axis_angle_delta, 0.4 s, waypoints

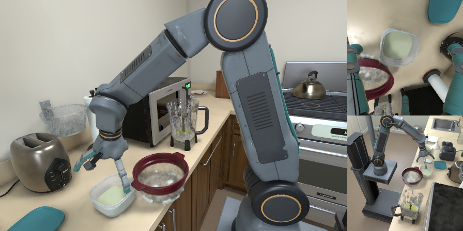R 517 94 156, 33 -11 -94, 89 -29 34, 142, tips 0 -97 137, 84 49 137, -84 49 137. Camera 102 412 511, 45 -82 -35, -88 -47 -4

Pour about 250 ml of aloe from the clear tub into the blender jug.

position: 0.0 0.1 0.7; rotation: -0.61 0.79 -0.02 0.1; thumb: 0.0 0.0 0.0; index: 0.0 0.0 -0.1; middle: 0.0 0.0 -0.1
